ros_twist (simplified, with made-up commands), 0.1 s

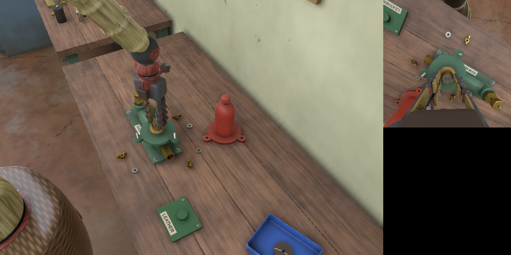R 575 31 132, 0 0 -100, -21 98 0, 35. Camera 100 -603 902, 49 48 -72, 67 -74 -3

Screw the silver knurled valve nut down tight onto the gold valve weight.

twist: {linear: {x: 0.000, y: 0.000, z: 0.000}, angular: {x: 0.00, y: 0.00, z: 1.58}}
gripper: {position: 0.035}
